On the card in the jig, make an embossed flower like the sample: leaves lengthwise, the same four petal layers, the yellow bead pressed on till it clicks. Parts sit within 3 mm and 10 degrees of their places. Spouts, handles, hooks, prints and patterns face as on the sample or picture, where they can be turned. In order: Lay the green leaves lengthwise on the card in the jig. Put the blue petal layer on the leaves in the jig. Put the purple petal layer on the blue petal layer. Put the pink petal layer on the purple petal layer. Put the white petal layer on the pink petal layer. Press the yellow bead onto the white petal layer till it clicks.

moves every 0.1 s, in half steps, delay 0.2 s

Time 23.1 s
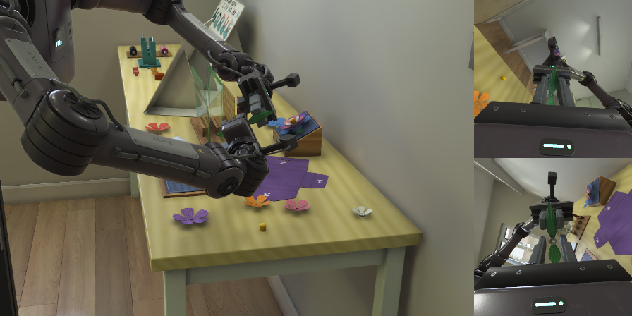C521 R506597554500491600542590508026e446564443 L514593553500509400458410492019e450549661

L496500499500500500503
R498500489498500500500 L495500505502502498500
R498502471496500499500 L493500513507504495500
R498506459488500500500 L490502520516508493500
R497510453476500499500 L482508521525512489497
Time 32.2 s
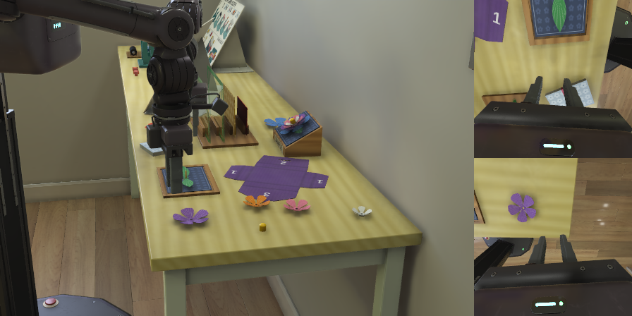C521 R474615512500600499531499405026e411522482 L469627624500600500400500495038e465521687

hold
hold
hold
hold
hold
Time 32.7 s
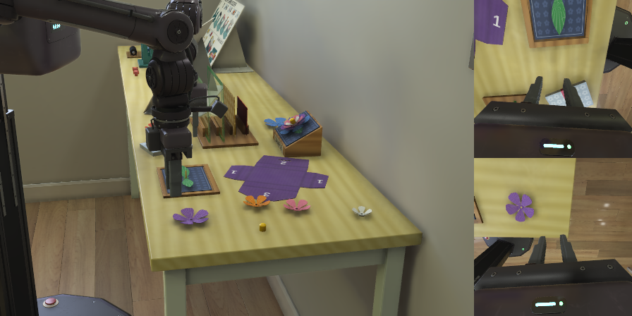C521 R474616511500600500531500405026e411522481 L469627622500600500400500495038e465521686

hold
L504478502500500500540
L514458506500498500540
L540448511500494500540
L565450518500492500540
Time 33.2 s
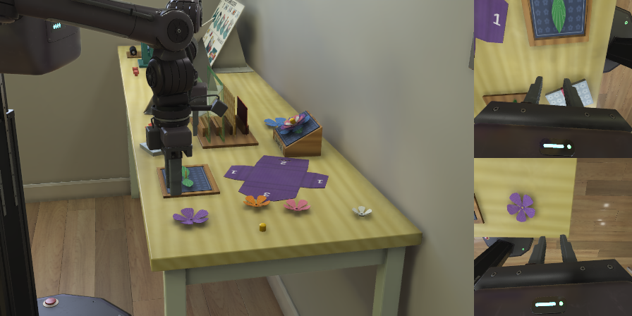C521 R474616511500600500531500405026e411522481 L470624623500600500400500495038e464518688

L587460523500492500540
L595474527500490500534e498486496
L597482531500488500500e502490490
L597486535500488500500e504496488
L591490545500490500500
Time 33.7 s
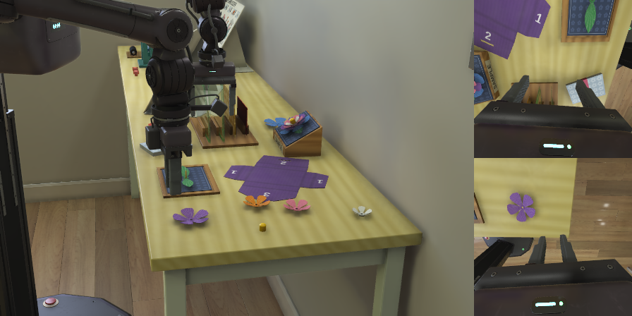C521 R474616511500600500531500405026e411522481 L492614628500600500401500486099e463514689

L588492553500490498500
L580496565500488498500
L569498574500488498500
L559500584500490498500
L547502592500492500500e500506504
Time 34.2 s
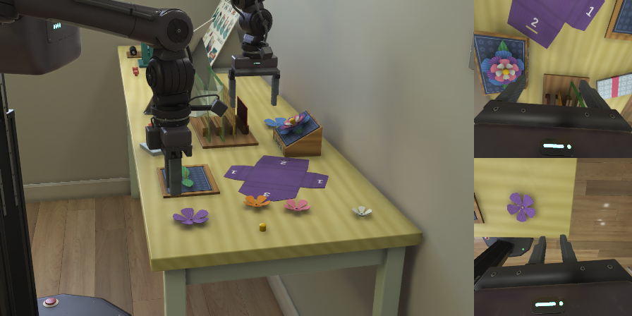C521 R474616511500600500531500405026e411522481 L519612645500600500403500474099e463515688

L535504597500492500500
L529506599500492498500e497522518
L524512603502494498500
L523520601502494498500
L517534593500494500500e506542502
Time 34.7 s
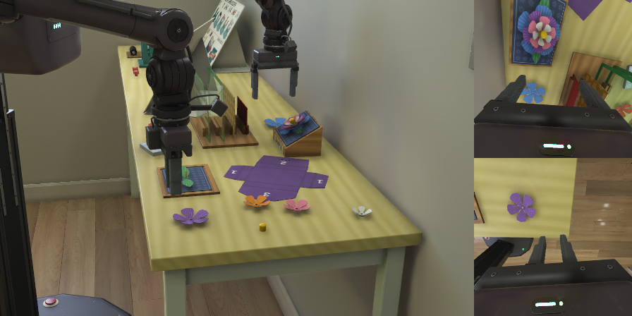C521 R474616511500600500531500405026e410522481 L529614672500600500405500467099e462519694

L513550583500494500500e510554494
L510570562500494500500e515562484
L507580540500496498500e515564478
L501568520502496498500
L498546508
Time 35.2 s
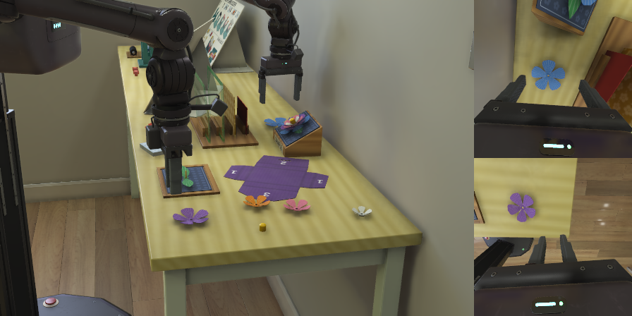C521 R474616511500600500531500405026e410522481 L533628691499600500407499463099e463533693

L496522500
L496504498
hold
hold
L496498500
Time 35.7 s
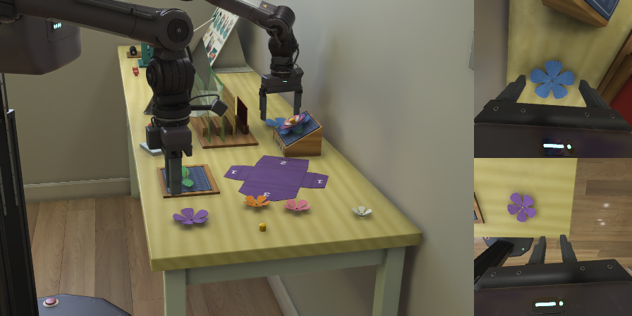C521 R474616511500600500531500405026e410522481 L534637693500600500408500461099e464537692

hold
L494496498
hold
L494498500
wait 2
L498512500
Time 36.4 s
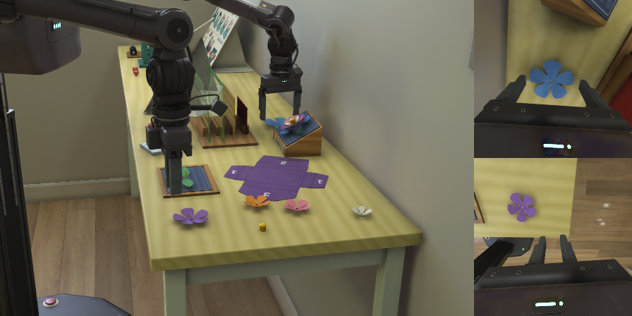C521 R474616511500600500531500405026e411522481 L533637693500600500408500461099e464537692

L500526500
L498530500498500500500
L498522500
L496510498
hold
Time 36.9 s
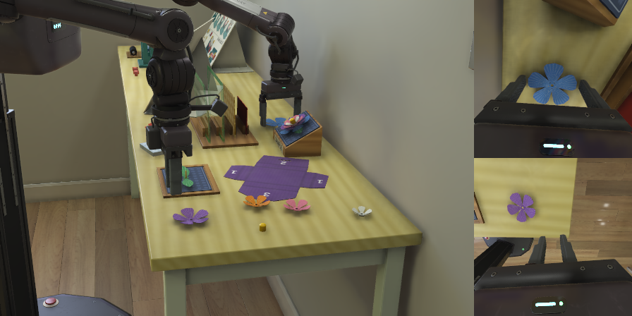C521 R474616511500600500531500405026e411522481 L534643693500600499408500461099e465541689

hold
L496498502500498500488
hold
hold
hold
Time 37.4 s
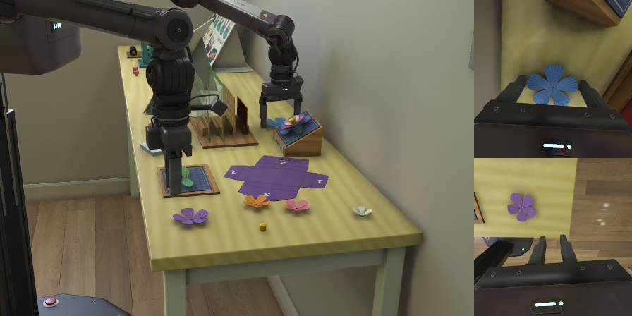C521 R474616511500600500531500405026e411522481 L534643693500600499408500461099e465541689

hold
hold
L494502500500502500497
hold
L496504500
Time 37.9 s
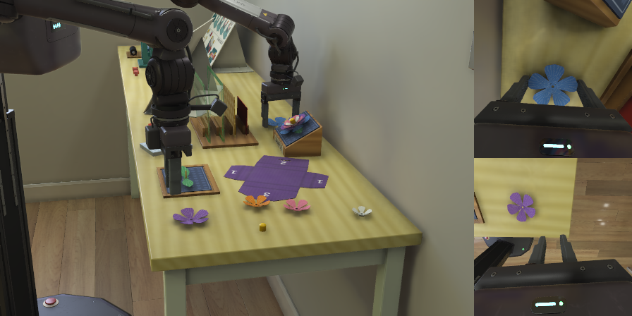C521 R473616511500600500531500405026e411522481 L534642693500600500408500461087e465541689

L496500500
hold
hold
L496498500
hold
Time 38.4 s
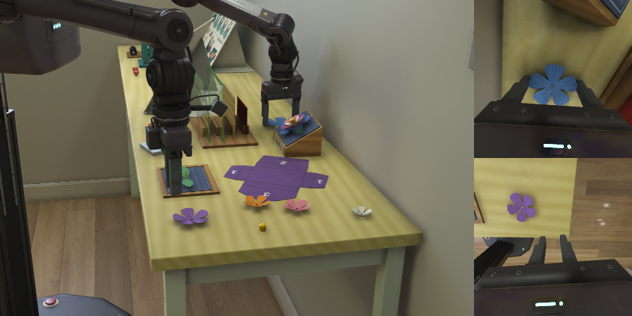C521 R474616511500600500531500405026e411522481 L534642693500600500408500461086e465541689

hold
hold
hold
L494478502
L494458502
L494456502
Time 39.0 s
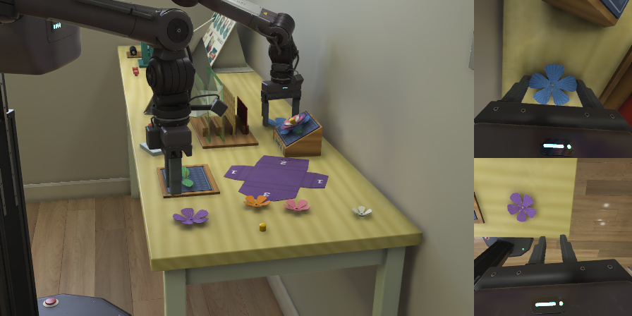C521 R474616511500600500531500405026e411522481 L534639693500600499408500461085e464539690

L494466500
L496480500
hold
hold
hold
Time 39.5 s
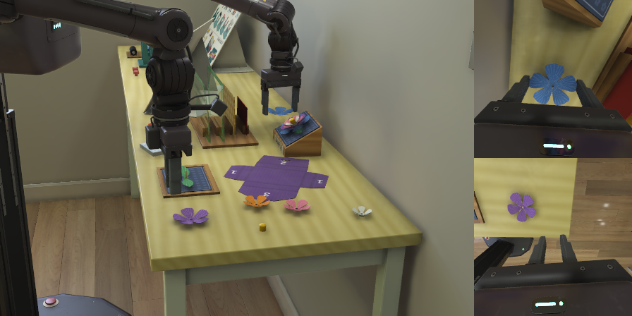C521 R474616511500600500531500405026e411522481 L534633693500600499408500461085e463535693

hold
L494476498502500500500
L494452492
L493432474
L488424454500502500500
L482434431
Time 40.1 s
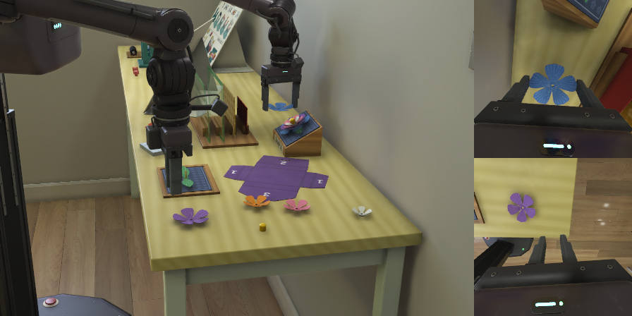C521 R474616511500600500531500405026e411522481 L533624691500600500408500461085e462530695

L479452411500502500500
L475468403500504500500e509480480
L475478399500504500500e511482474
L472484397500504500500e515490468
L467488399500504500500e515482463
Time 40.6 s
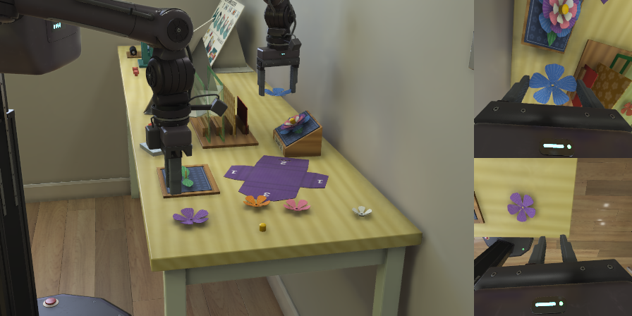C521 R474616511500600500531500405026e411522481 L529612670500600500407501464085e462522695

L463492403500504500500e515484461
L459494405498504502500e515494463
L453498404498504502500e515498463
L449502408500504500500e513490458
L445504412500504500500e511488458
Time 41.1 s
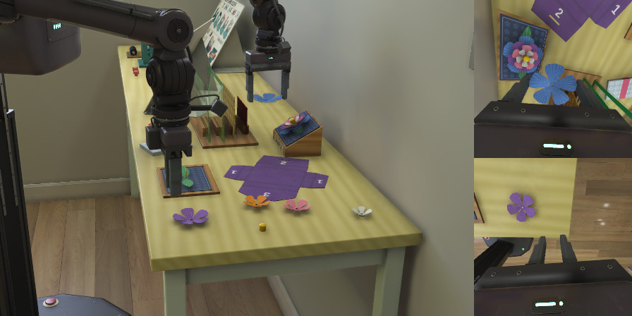C521 R474616511500600500531500405026e411522481 L520610642500600500406500467085e465518686

L441502414498504500500e511496460
L437504416498504500500
L433506420500504500500
L431508422500504500500
L429510424498504500500e510504450
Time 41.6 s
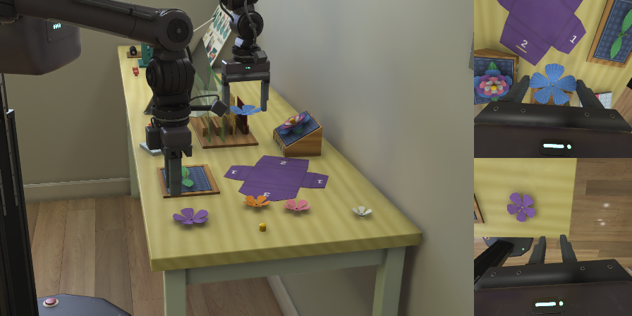C521 R474616511500600500531500405026e411522481 L504611617500600500404500471085e468517676

L429510426498504500500e506488442
L428514428500506500500e506496436
L428524432e506512436
L430536436500504502500e504524436
L444554448
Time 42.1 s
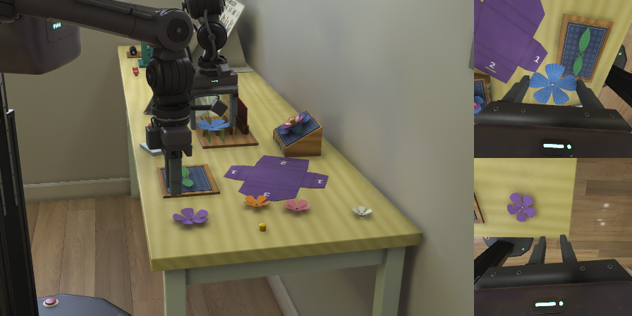C521 R474616511500600500531500405026e411522481 L484615595501600501403501475085e470518660

L459570465498502500500
L477564481498502500500
L490546496
L496524502
hold
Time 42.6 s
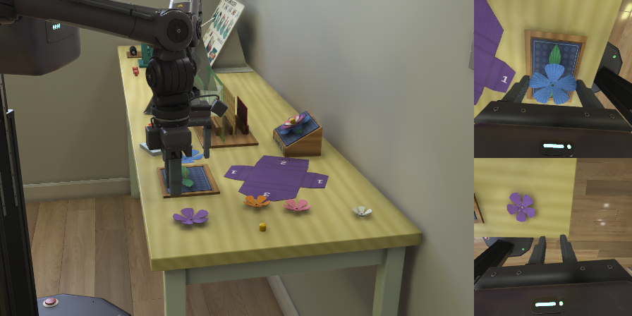C521 R474616511500600500531500405026e411522481 L473631584500600501403500477085e471528649

hold
L498498502
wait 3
L500498504
hold
L500500502
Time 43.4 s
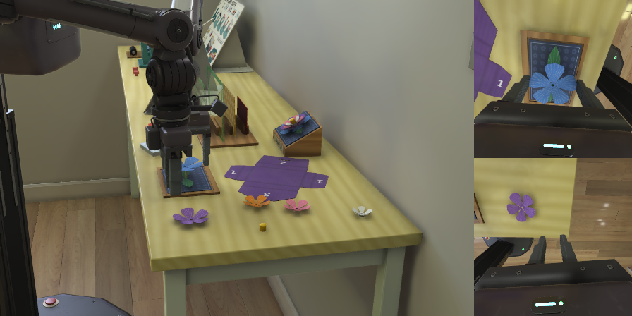C521 R474616511500600500531500405026e411522481 L473633584500600500403500477085e471529650

hold
hold
hold
L498500500
L498504496
L500508496
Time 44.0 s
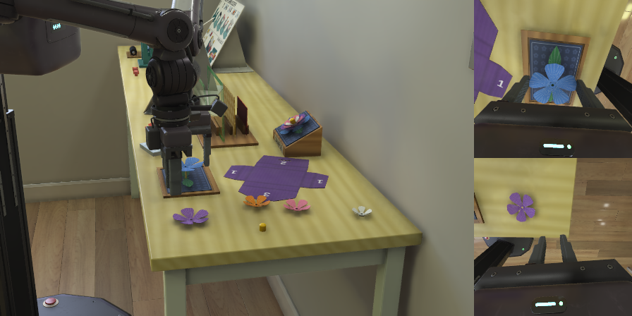C521 R474616511500600500531500405026e411522481 L473633584500600500403500477085e471529649

L500508498
L498508500
L498510502
L498512502
L498512502
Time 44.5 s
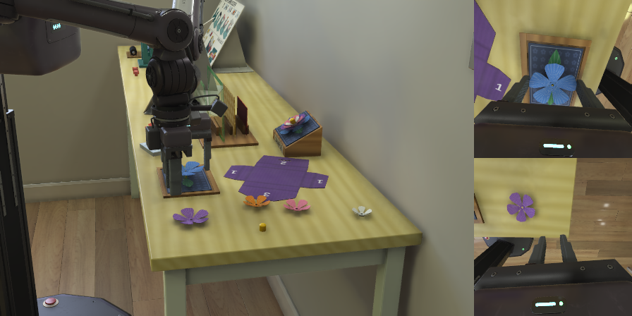C521 R474616511500600500531500405026e411522481 L473636583500600500403500477085e470531648

L498512502
L498512502
hold
hold
L500500504
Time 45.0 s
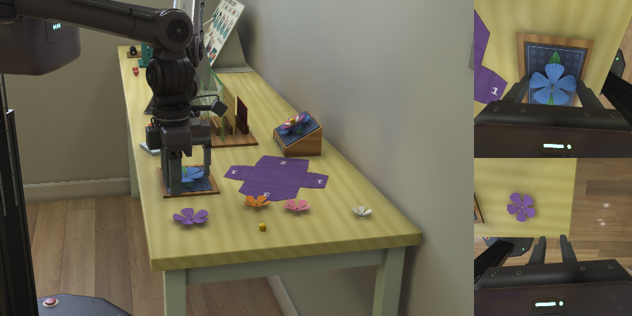C521 R474616511500600500531500405026e411522481 L473639583500600500403500477085e470533647

hold
hold
L498500502
L498500502500500500516
hold
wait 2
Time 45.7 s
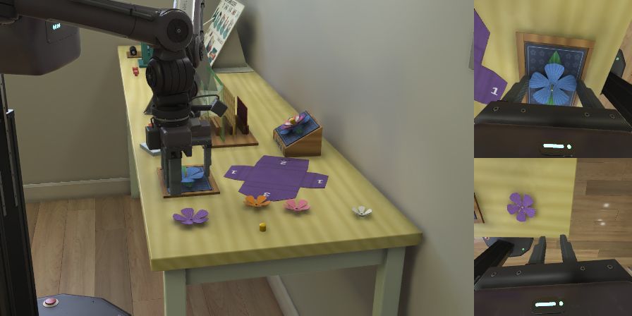C521 R474616511500600500531500405026e411522481 L473639583500600500403500477091e470533647

hold
hold
hold
hold
hold
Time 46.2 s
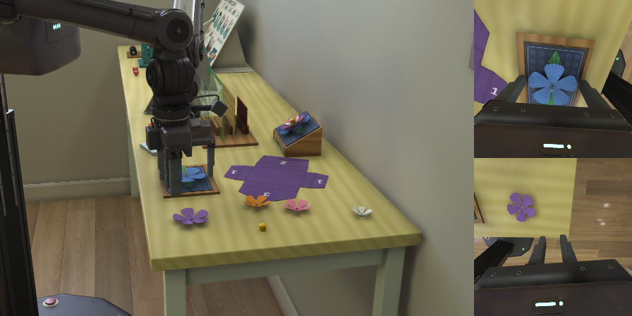C521 R474616511500600500531500405026e411522481 L473639583500600500403500477101e470533647

R501504516500496500540 L498476502e500484500
R507512532500492500540 L498450504e500466506
R512520552500488500540 L501426516e501452526
R518526569500484500540 L503410530498502500500e500450544
R521530577500480498540 L508410552e498448562
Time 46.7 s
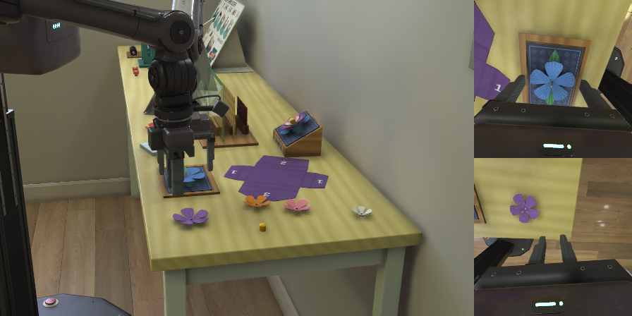C521 R475618515500600500535500406036e416523484 L473632584500600500403500477101e470526650

R517538575500480500527 L512420570e492448570
R512550556500480500500 L511430580
R509560536500482498500 L511438588
R503552518500486498500 L511444592e471458583
R500534506500492500500 L511446594e461450579
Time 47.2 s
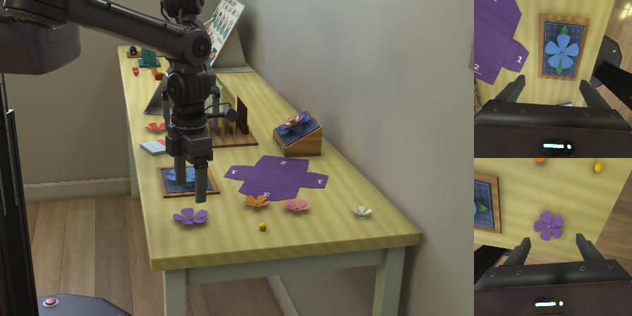C521 R480630533500600500552500414084e429528493 L476610601500600499402500478101e467513673

R498516502500496500500 L507448596e457462581
L505452596502502500500e455476583
L503456600e445472576
R498498500 L501458600e439478576
L497458600500498500500e437496576
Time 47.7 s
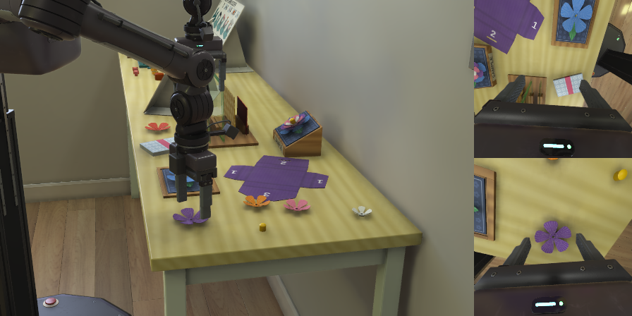C521 R481637535500600500556500417084e431530495 L479596627500600500402500479101e454502697

L494462602e437510574
L492472602e436510564
L493482598e440510550
L494502572
L497518542502498500500
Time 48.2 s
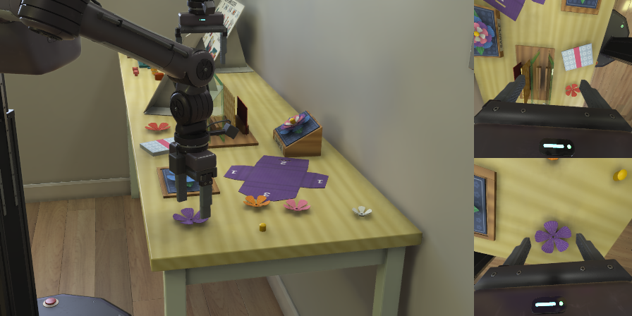C521 R481637535500600500556500417084e431530494 L478586655500600499402500478101e434504717

L497516518
hold
L498498498
hold
hold
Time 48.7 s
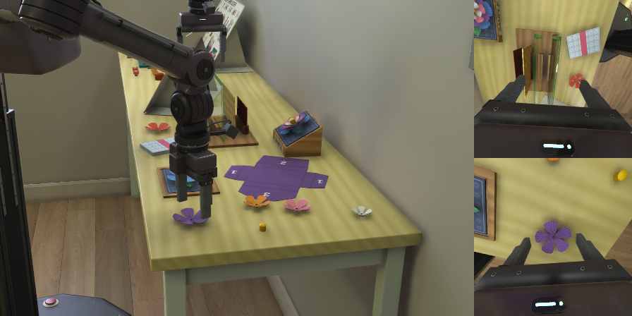C521 R481637535500600500556500417084e431530495 L478589664500600499403500478101e432508721

hold
R498498498
L498498498
hold
hold
hold
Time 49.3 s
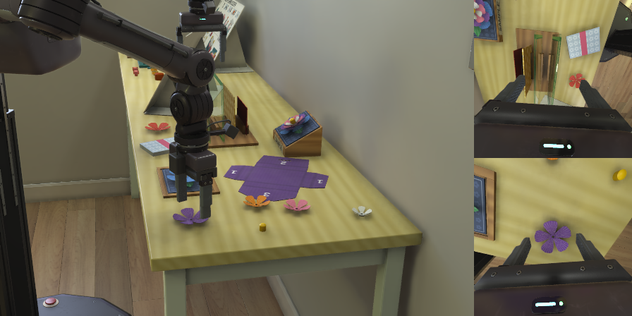C521 R481637535500600500556500417084e431530494 L478588663500600500403500477101e432507720

R498512500
R498524500
R498524500
R498516500
R498508500
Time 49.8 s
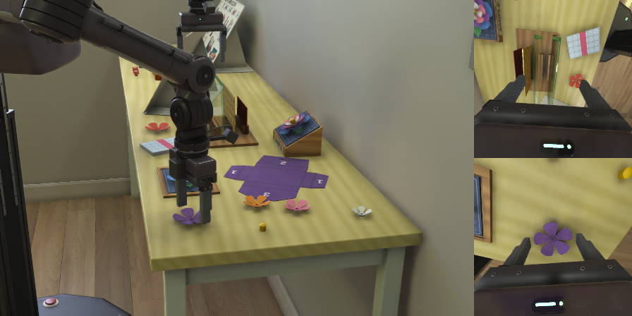C521 R481641535500600500556500417084e431532495 L478588663500600500403500477101e432507720

hold
hold
R498498500500500500487
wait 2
R498500498
hold
